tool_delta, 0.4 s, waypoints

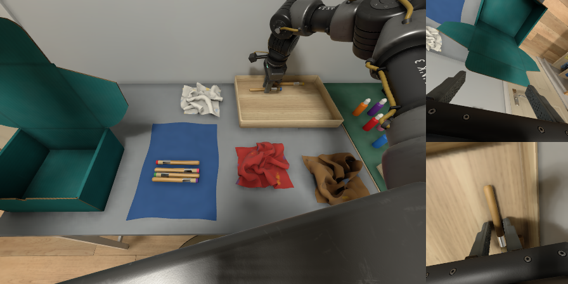R 227 487 623, 0 99 13, -3 -13 99, 24. L -380 47 267, -22 91 36, -96 -13 -26, 110. Base. Head -14 55. Camera 513, 0 82 57, 100 0 0

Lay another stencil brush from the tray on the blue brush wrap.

R500499506 L500500500 B500500500
